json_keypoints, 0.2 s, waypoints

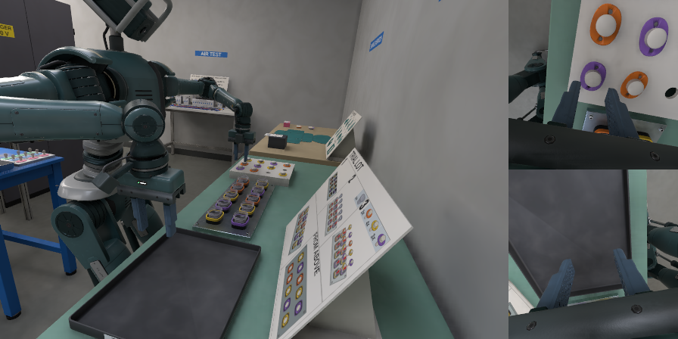R 282 -395 131, 2 11 -99, -98 21 0, 50. L 393 291 84, 0 1 -100, 98 -21 0, 32. Base. Camera 468 -856 414, -1 95 -31, 100 3 7
{"right": {"points": [279.2, -408.0, 249.9, 316.4, -402.5, 130.6, 247.5, -387.6, 130.6]}, "left": {"points": [393.2, 290.4, 203.6, 418.8, 285.5, 83.6, 367.7, 296.5, 83.6]}, "base": [0.0, 0.0, 0.000]}

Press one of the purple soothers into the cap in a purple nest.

{"right": {"points": [279.4, -408.0, 249.9, 316.5, -402.6, 130.6, 247.6, -387.8, 130.6]}, "left": {"points": [392.5, 294.4, 176.3, 417.5, 286.7, 56.3, 367.9, 303.4, 56.3]}, "base": [0.2, -0.3, 0.001]}
